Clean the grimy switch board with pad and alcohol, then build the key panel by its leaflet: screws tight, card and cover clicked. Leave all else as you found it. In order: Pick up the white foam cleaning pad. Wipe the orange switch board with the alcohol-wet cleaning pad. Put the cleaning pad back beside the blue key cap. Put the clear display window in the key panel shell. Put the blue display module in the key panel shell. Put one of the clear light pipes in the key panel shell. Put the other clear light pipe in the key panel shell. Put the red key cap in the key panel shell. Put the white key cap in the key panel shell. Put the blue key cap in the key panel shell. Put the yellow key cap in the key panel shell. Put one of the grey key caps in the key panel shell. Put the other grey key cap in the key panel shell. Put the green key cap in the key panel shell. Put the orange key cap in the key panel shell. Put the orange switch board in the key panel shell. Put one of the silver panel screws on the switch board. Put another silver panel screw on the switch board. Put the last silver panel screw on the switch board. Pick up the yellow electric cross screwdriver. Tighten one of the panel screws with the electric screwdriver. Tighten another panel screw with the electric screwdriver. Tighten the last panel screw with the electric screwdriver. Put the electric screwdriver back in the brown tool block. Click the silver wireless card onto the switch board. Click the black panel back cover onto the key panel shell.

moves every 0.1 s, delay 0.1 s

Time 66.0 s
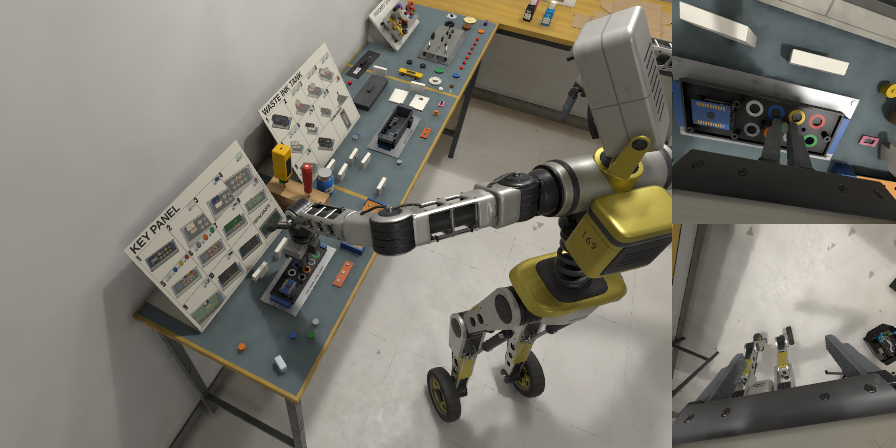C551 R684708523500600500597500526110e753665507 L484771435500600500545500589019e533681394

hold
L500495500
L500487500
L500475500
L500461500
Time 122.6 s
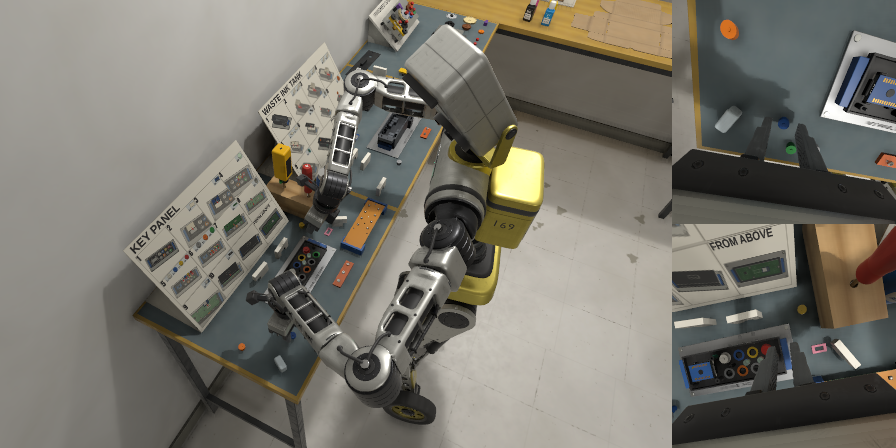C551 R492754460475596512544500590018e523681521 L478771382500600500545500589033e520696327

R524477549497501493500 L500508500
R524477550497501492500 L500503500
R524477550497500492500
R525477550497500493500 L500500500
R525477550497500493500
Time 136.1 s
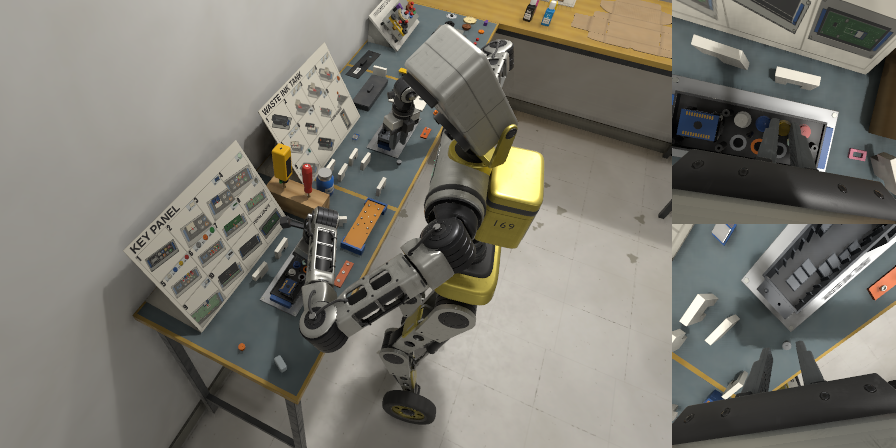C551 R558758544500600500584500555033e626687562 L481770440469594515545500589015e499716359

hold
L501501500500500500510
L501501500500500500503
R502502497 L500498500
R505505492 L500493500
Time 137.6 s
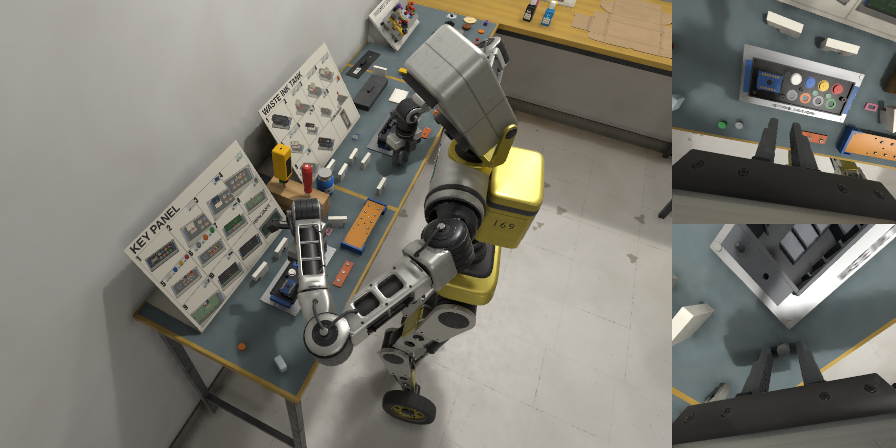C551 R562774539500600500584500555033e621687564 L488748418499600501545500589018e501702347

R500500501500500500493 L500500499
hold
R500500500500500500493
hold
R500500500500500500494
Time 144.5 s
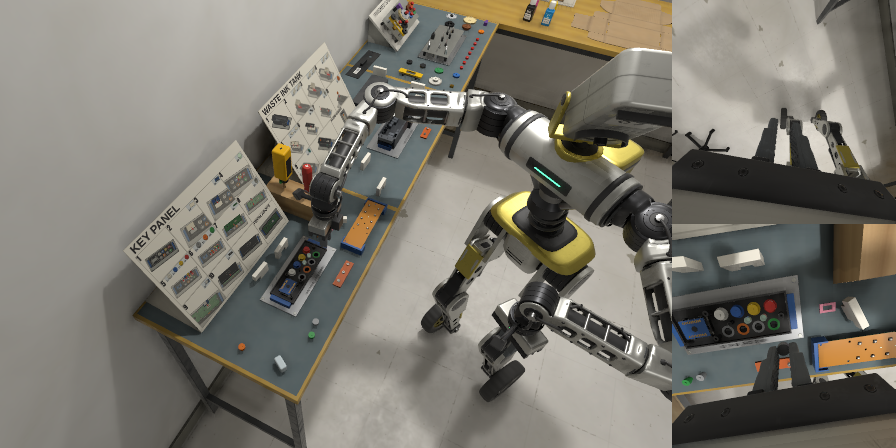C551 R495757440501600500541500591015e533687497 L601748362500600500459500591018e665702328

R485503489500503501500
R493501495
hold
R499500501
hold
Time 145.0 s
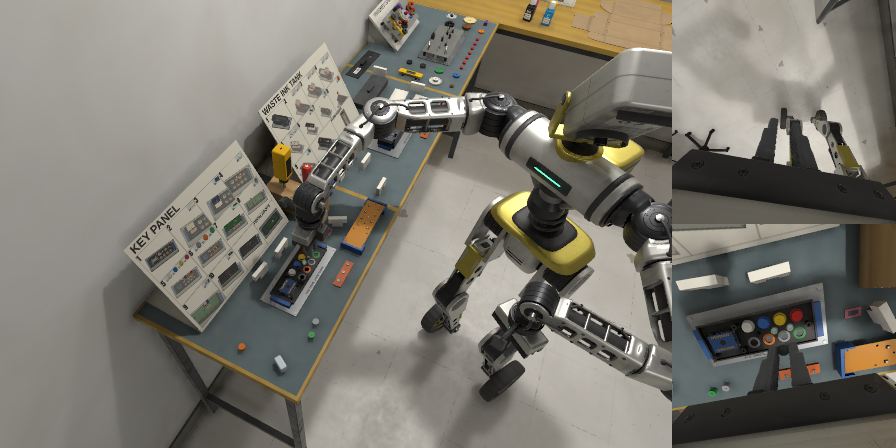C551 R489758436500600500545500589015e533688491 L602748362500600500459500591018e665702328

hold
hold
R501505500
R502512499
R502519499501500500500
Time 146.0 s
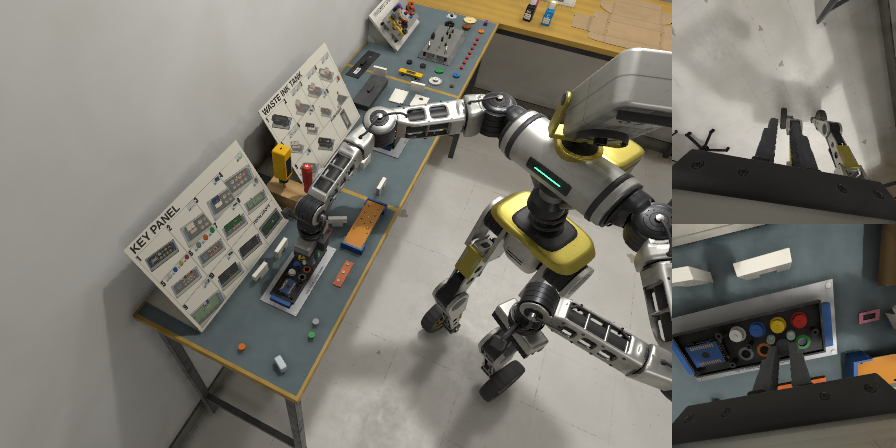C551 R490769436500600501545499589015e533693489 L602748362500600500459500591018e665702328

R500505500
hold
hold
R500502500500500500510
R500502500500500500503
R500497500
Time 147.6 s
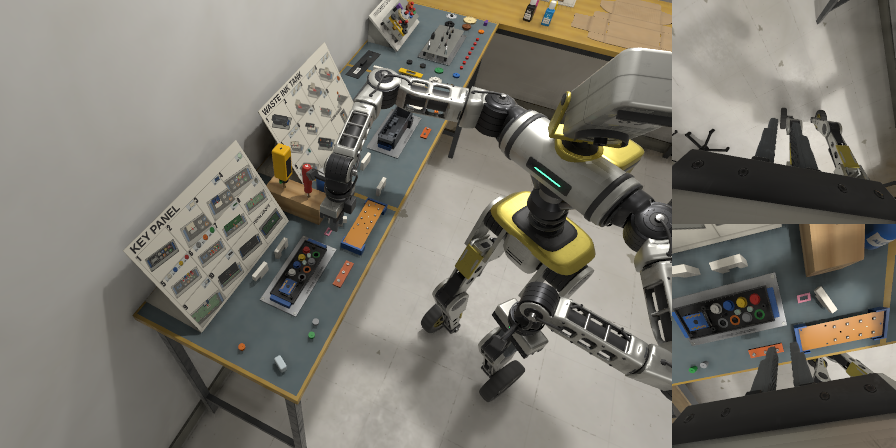C551 R511741451499600500545500589018e538679519 L602748362500600500459500591018e665702328

R531472522
R524478517
R516486511500500499500
R508493506
R503497502
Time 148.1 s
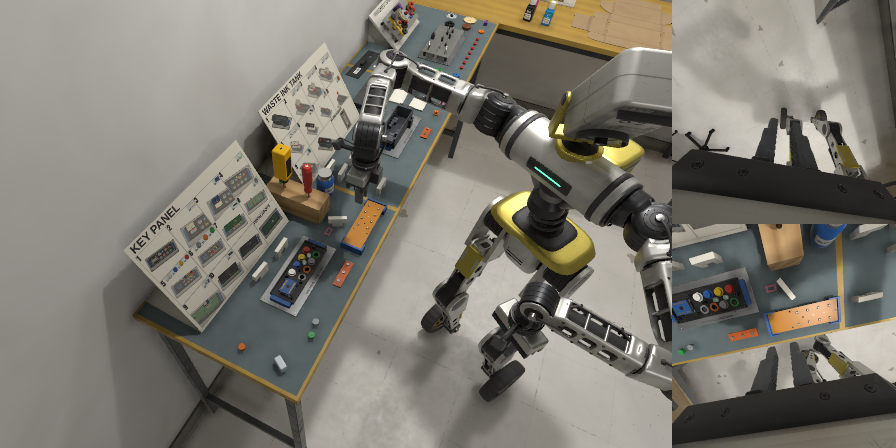C551 R524729460499600500545500589018e543677530 L602748362500600500459500591018e665702328

hold
hold
hold
B500500497
B500500489
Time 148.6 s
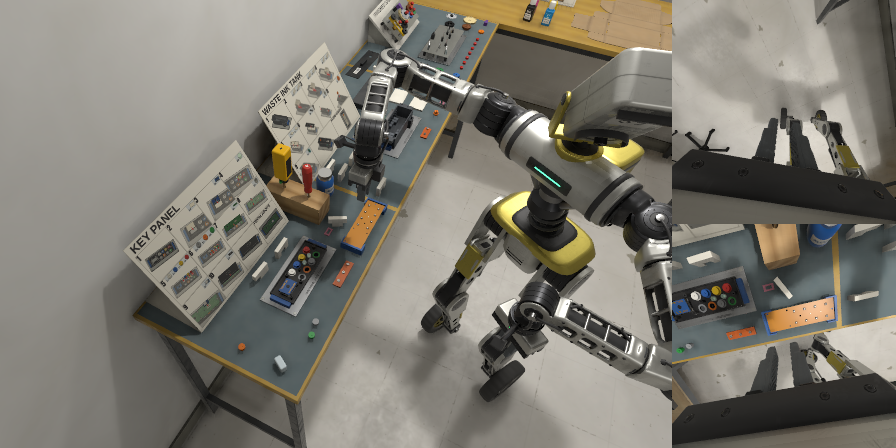C551 R524728460500600500545500589018e543676530 L601748362500600500459500591018e665702328

B500500478
R500500501 B500500466
L499500501 B500500455
R500500501 B500500445
R500500501 B500500438
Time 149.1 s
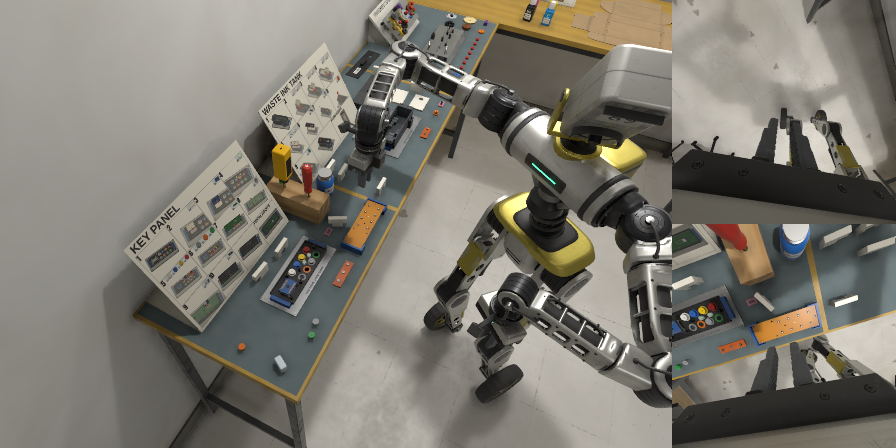C551 R526728475500600500555500583018e551676540 L591748368500600500470500596018e652702327

B500500432
B500500427
R500500501 B500500424
B500500423
B500500424
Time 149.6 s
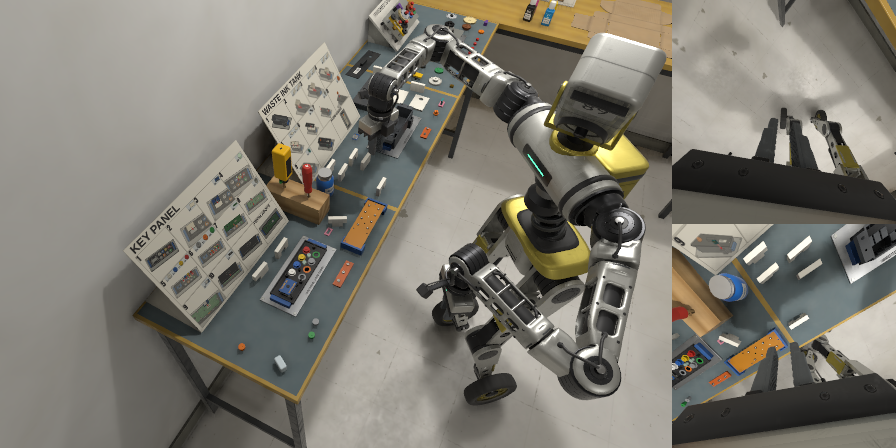C551 R538728511500600500578500563018e584677566 L568748389500600500500500600018e611702332

B500500427
B500500431
B500500438
R500500499 B500500446
B500500455
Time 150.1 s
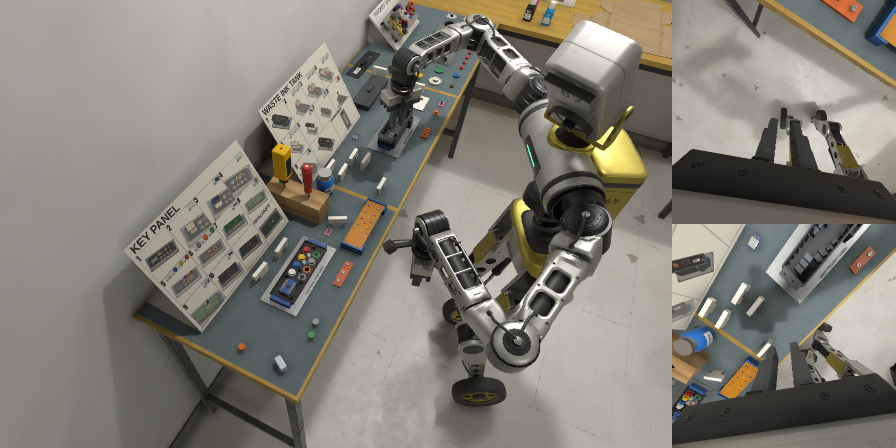C551 R554728535500600500590500544018e610677577 L556748410500600500523500597018e587702343

B500500466
B500500478
R499500499 L500500499 B500500489
B505500502
L500500499 B517500516
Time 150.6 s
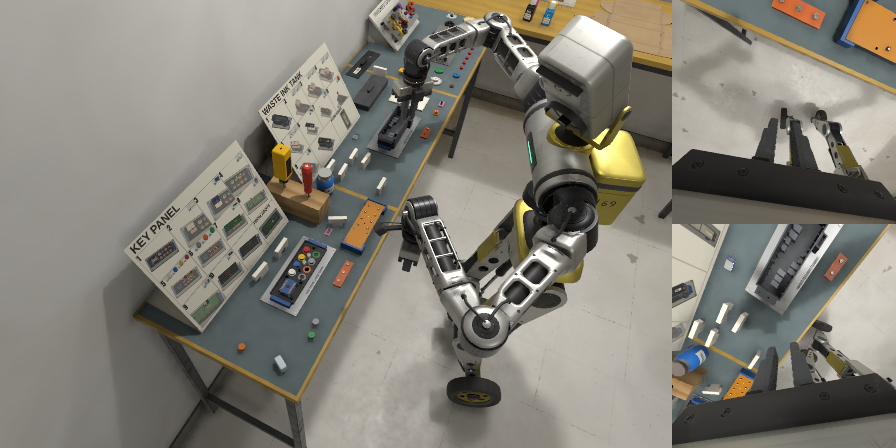C551 R562728543500600500594500535018e624677581 L552748418500600500532500595018e575702350

B531501529
R496501499 B544502540
R497501499 L499501499 B553502548
B558503553
B559503555
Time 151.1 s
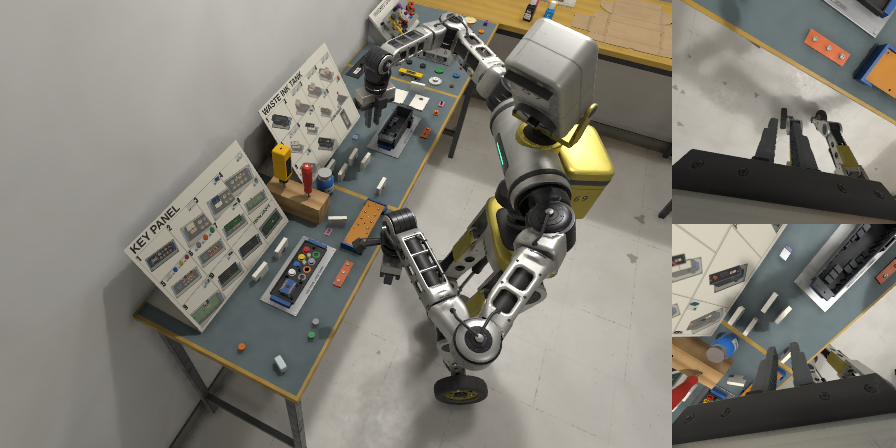C551 R524728530500600500587500549018e579676577 L534748405500600500517500599018e568702342

R500500499 B556503552
B549502546
B538501536
R502499501 B524501524
L501499501 B510501510
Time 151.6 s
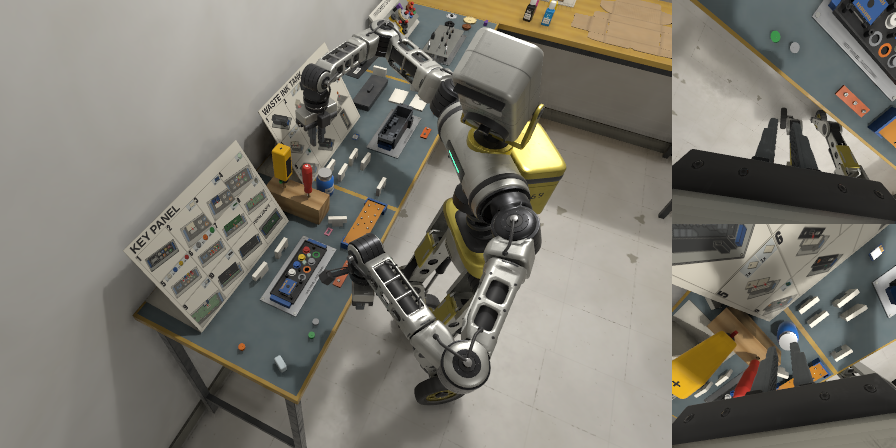C551 R489729512500600500578499562018e536676566 L519748390500600500501500600018e562702332

L501499501
R502499501
hold
hold
hold
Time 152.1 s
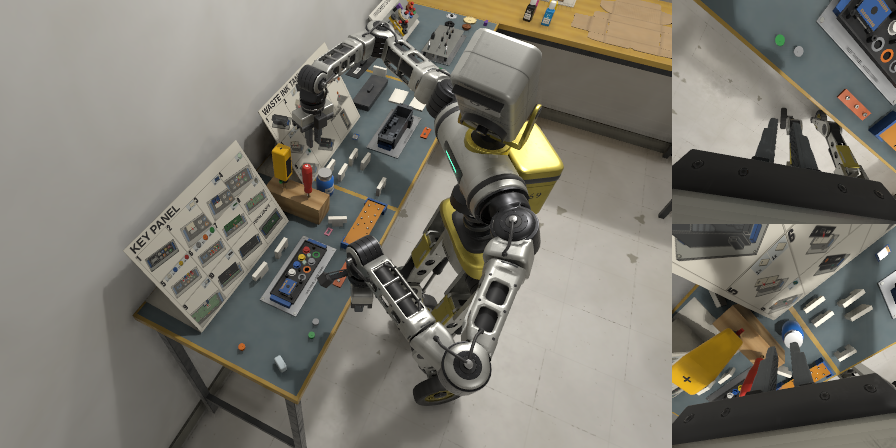C551 R490728511500600500578500563018e536677566 L519748390500600500501500600018e562702332

hold
L496501501500504500515
L490503502500509500500
L482506503500517500500
L475509504500524500500
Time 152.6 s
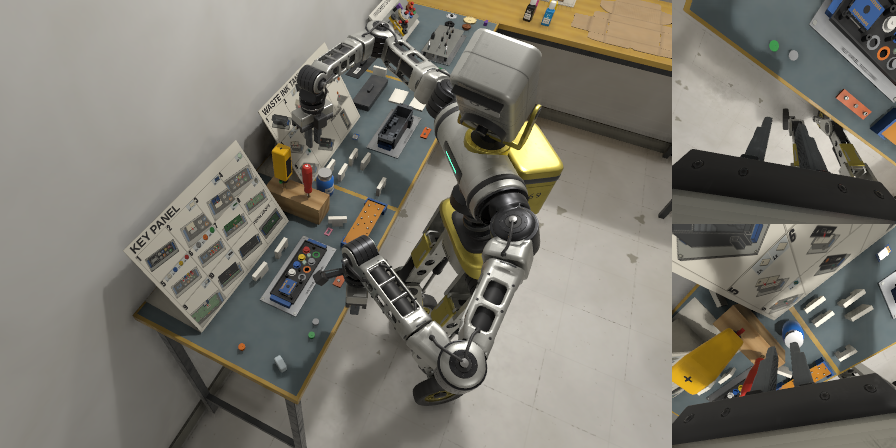C551 R490728511500600500578500563018e536677566 L515750390500600500515500599033e559703334

L470511505500529500500
L468511506500531500500
L467511506500532500500
L468510506500531500500
L472509505500527501500
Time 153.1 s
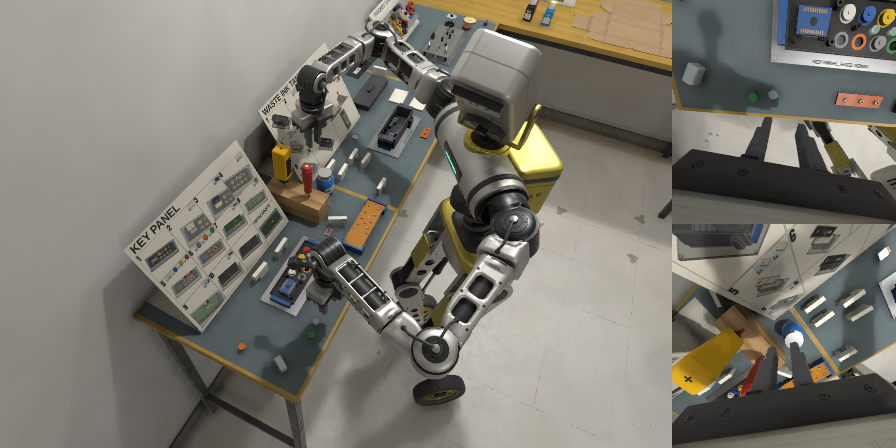C551 R490728511500600500578500563018e536677566 L498755394501600500566499575033e548705343

L478508504500523501500
L484505502500516501500
L490503501500509500500
L496502501500504500500
hold
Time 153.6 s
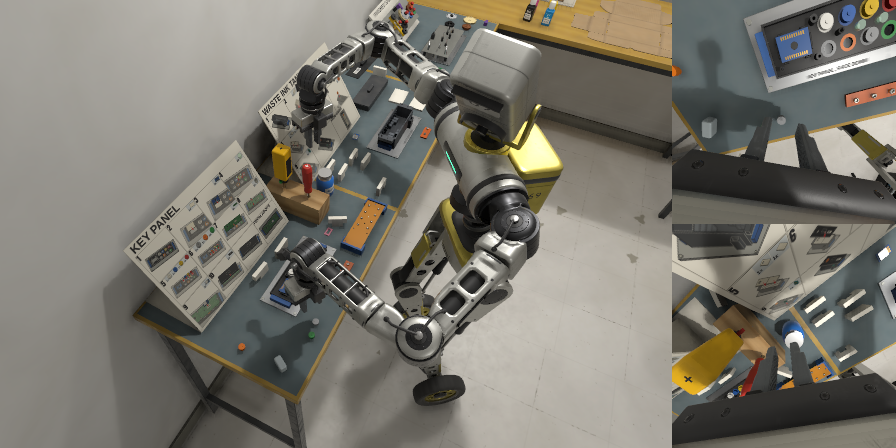C551 R489728511500600500578500563018e536677566 L490758395500600500583500555033e544705347

L500500500
hold
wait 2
L503504496
L506509492
L507518491
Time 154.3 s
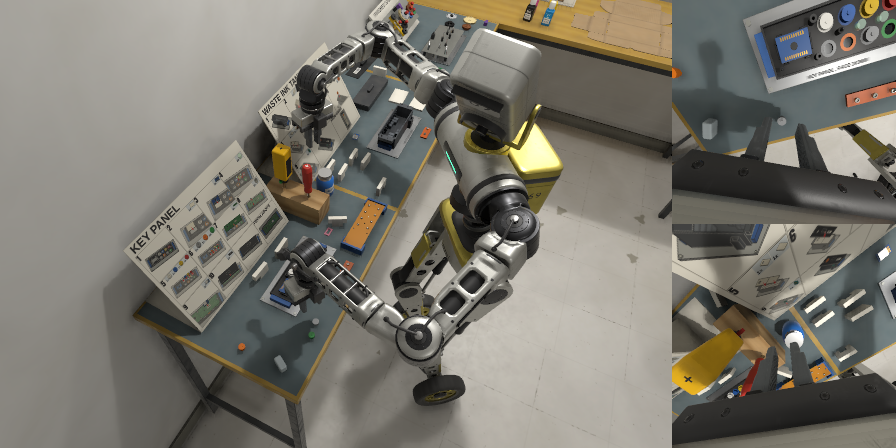C551 R489728511500600500578500563018e536677566 L490759394500600500583500555033e544705347

L505525493
L502526496e504506499
L500522499
L500516500
L501512500
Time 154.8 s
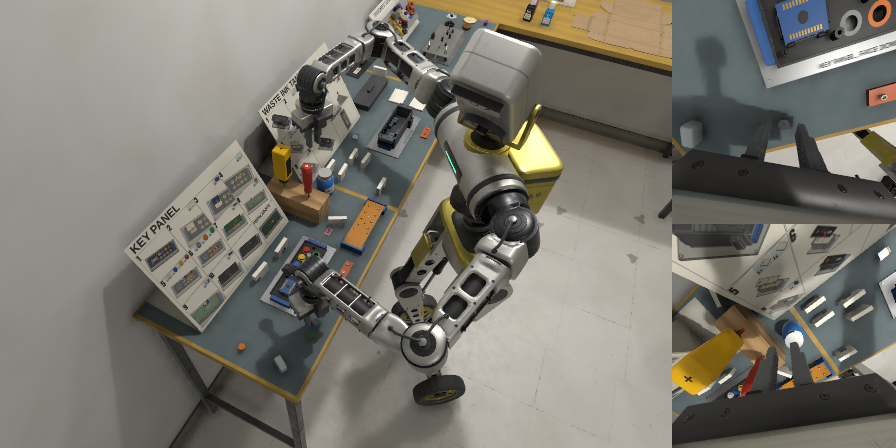C551 R489728511500600500578500563018e536676566 L492771391500600500583500555033e547710346

L500506500
hold
hold
L500499500500500501493
hold
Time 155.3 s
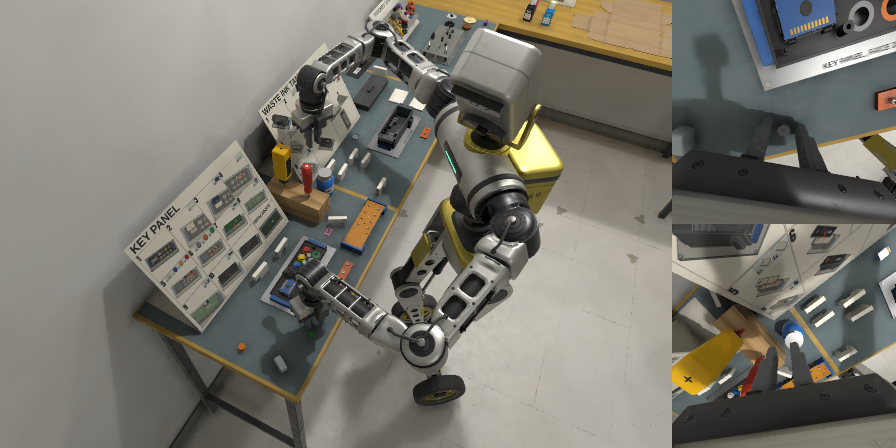C551 R490728511500600500578500563018e536676566 L492774391500600500583500555033e548710346

L500500500500500500493
hold
L500500500500500500493
hold
L500500500500500500494
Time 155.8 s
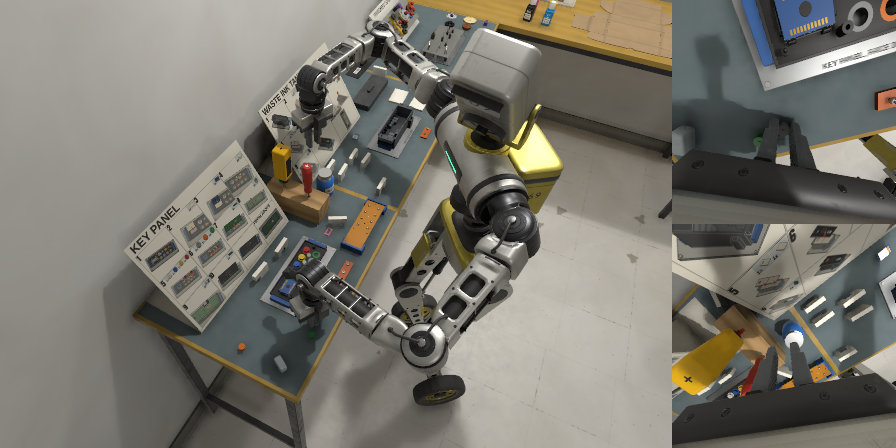C551 R490728511500600500578500563018e536676566 L492773391500600500583500555016e548710346

hold
L500500500500500500494
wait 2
L500494500
L500486500
L500475501
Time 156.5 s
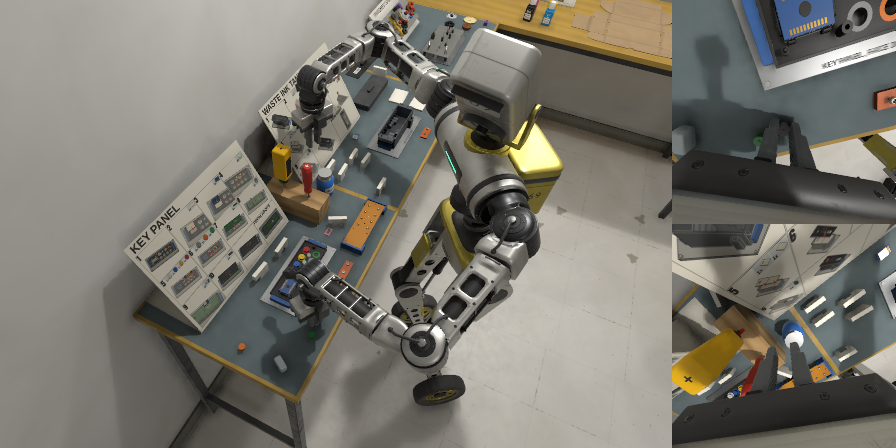C551 R489728511500600500578500563018e536676566 L492773391500600500583500555015e548710345

L499470505
L494474519
L489483535
L485491546
L484495551
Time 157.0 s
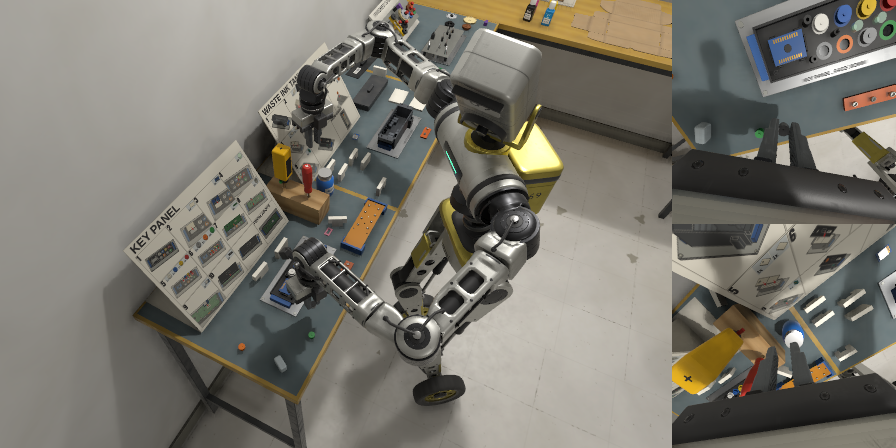C551 R490728511500600500578500563018e536676566 L490760399500600500583500555015e542706350

L486498547
L488499539e481497532
L492499527
L495498516
L498500507
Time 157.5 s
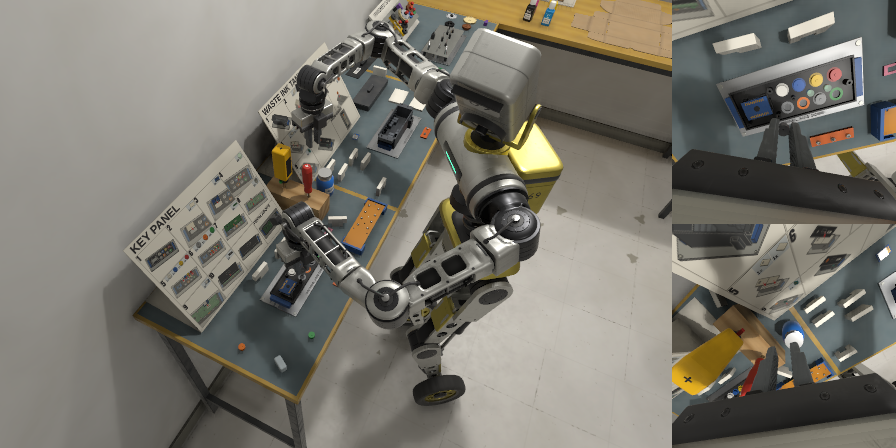C551 R489728511500600500578500563018e536677566 L483758423500600500583500555015e530706369

hold
hold
hold
hold
L500505501
L499511501
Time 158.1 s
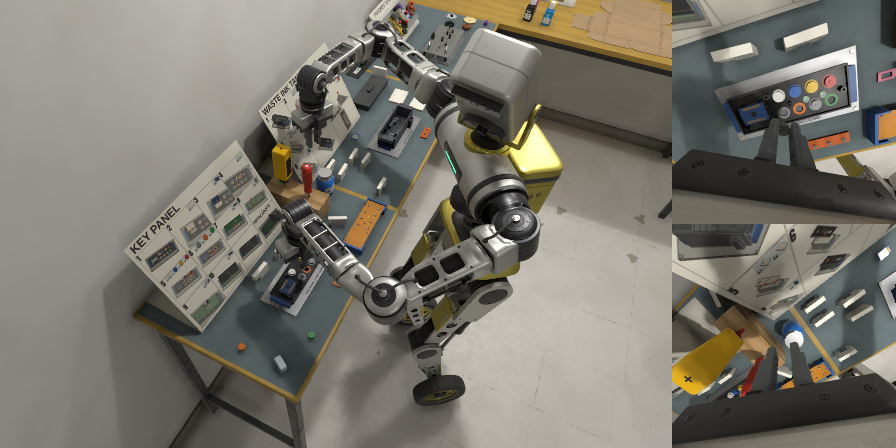C551 R490728511500600500578500563018e536676566 L483759424500600500583500555015e530706369

L499519502
L499523502
L499520501
L500515500
L500511499
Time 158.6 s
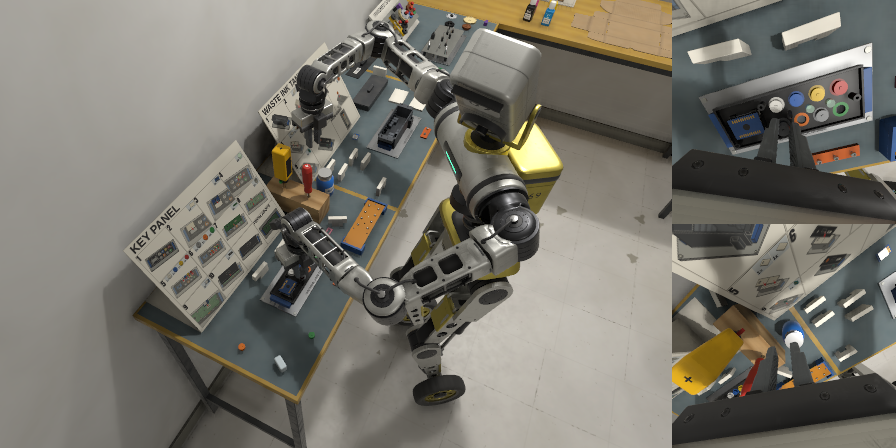C551 R490728511500600500578500563018e536677566 L482769425500600500583500555015e531711371

L500508500
hold
L500502500
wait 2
L500502500500500500510
L500502500500500500503
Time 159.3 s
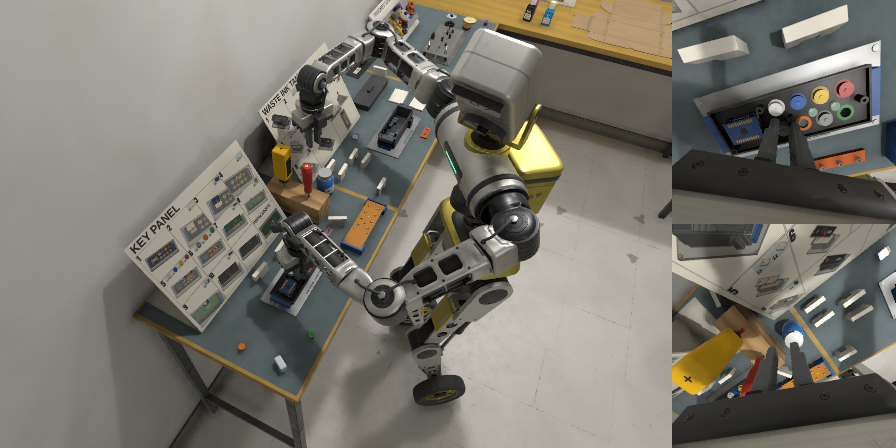C551 R490728511500600500578500563018e536676566 L482771424500600500583500555015e531711371

L500497500
L500490500
L500481497500499500500
L501475491500497500500
L502477477500492500500
